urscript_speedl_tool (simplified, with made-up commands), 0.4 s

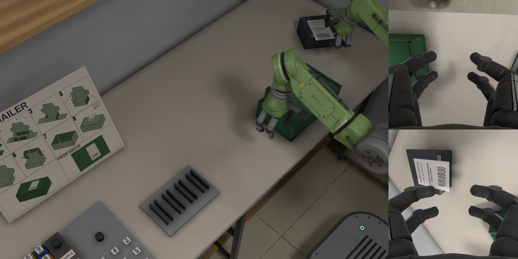R 503 1093 1260, -8 89 46, 17 46 -87, 48, tips 18 -32 131, 18 32 130, -18 32 130, -18 -32 130. L 244 1086 837, 0 100 0, -71 0 -70, 51, tips 18 33 146, 18 -34 147, -18 -35 147, -18 33 146. Base. Camera 1237, 0 80 60, 100 0 0

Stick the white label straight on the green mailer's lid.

right: speedl(in_tool([0.011, -0.019, 0.014, 0.08, 0.02, 0.08]), a=5)
right: rq_move(159)
right: set_thumb([0.000, 0.000, 0.000])
right: set_index([0.000, 0.000, 0.000])
right: set_middle([0.000, 0.000, 0.000])
right: set_ring([0.000, 0.000, 0.000])
left: speedl(in_tool([0.000, 0.000, 0.000, 0.00, 0.00, 0.00]), a=5)
left: rq_move(151)
left: set_thumb([0.000, 0.000, 0.000])
left: set_index([0.000, 0.000, 0.000])
left: set_middle([0.000, 0.000, 0.000])
left: set_ring([0.000, 0.000, 0.000])
set_base([0.000, 0.000, 0.000])
